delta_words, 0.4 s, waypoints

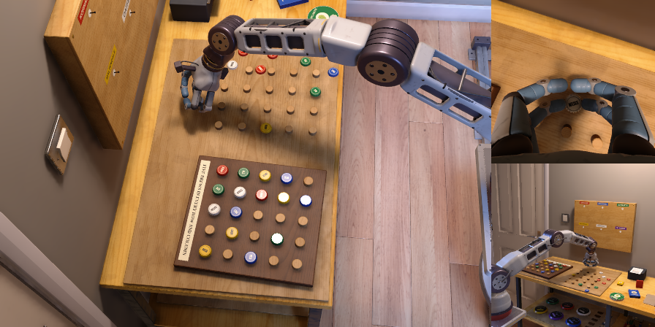R -227 1315 916, -48 87 -12, -24 0 97, 3, tips 18 -14 126, 18 5 124, -18 20 131, -18 -20 131. Base. Camera 1370, -5 88 48, 100 6 0

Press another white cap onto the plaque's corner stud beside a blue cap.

R right 7 up 3 near 6 ccw 1 close 1t500500499i500500500m500484491r500516491 B500500500
